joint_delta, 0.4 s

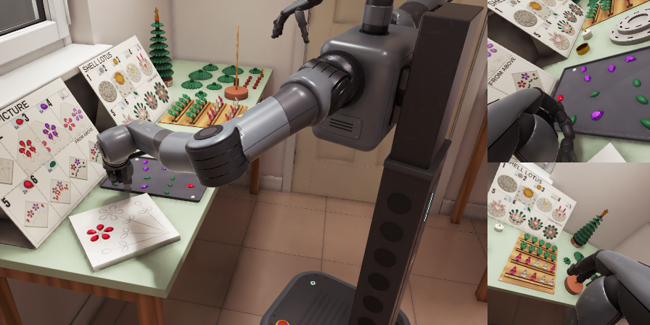R joints 69 131 -55 130 -71 56 -156, 419 -299 1096, 0 1 -100, 100 0 0, 96, tips 17 -13 122, 29 106 123, 6 107 125, -18 107 121. L joints 14 80 -31 105 87 -39 -10, 541 369 794, -4 -7 -100, -87 50 1, 0, tips 17 -39 108, 24 -50 109, 6 -44 74, -13 -40 66. Torso joints 602. Camera -251 1021 1455, 46 -73 -50, -83 -55 3

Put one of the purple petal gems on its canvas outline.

R499498501499499501501500t500500500 L480498486594221499888510t500512499i501485500m500500501r500500501
